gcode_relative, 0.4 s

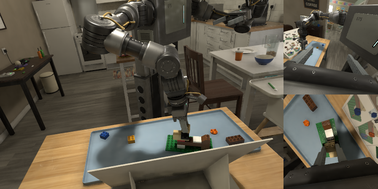R 452 -432 120, 13 18 -98, 47 -88 -10, 31. L 376 54 438, -51 -83 -22, -84 54 -6, 110. Camera 743 -934 568, -64 62 -46, 73 68 -10

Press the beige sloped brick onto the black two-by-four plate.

T1 G91 G1 X0.1 Y0.7 Z-2.2 A0.1 B0.2 C0.6 S21.8
